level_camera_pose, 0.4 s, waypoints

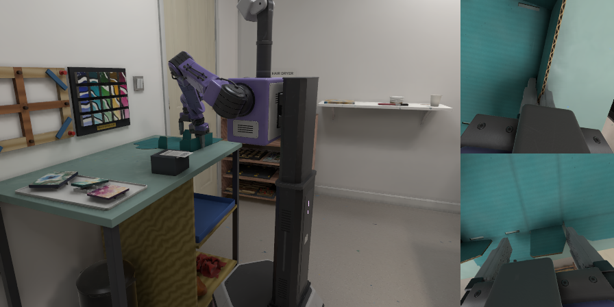R -243 335 1732, -1 100 1, -89 -1 45, 94. L -155 365 1554, 9 98 19, 90 1 -44, 7. Base. Camera 383, 0 26 97, 100 0 0
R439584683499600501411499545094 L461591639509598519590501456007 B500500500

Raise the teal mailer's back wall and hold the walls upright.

R446577680504600498411504546094 L461593639509598518591500458000
